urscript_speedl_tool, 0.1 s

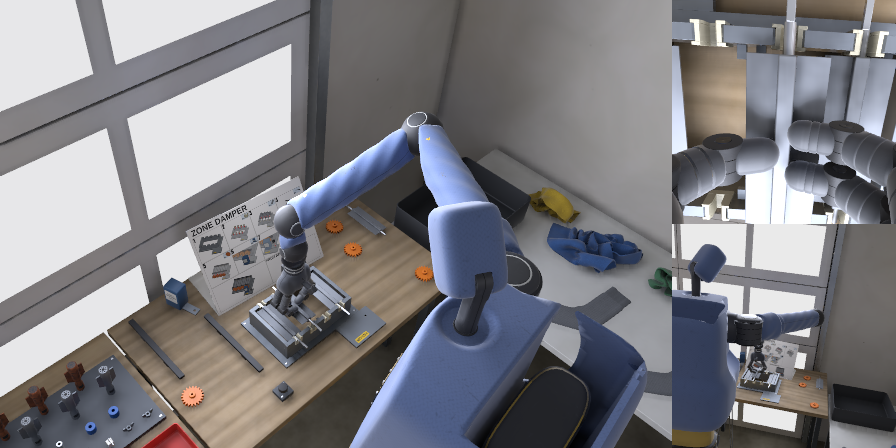R -38 1633 1219, 1 100 2, -71 2 -70, 4, tips 0 -15 160, 15 12 161, -15 12 161. Base. Camera 1736, 4 72 69, 100 -5 0

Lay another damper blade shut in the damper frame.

speedl(in_tool([0.008, -0.008, 0.017, 0.17, -0.25, 0.09]), a=5)
rq_move(255)
set_thumb([0.000, 0.000, 0.000])
set_index([0.000, 0.000, 0.000])
set_middle([0.000, 0.000, 0.000])
set_base([0.000, 0.000, 0.00])
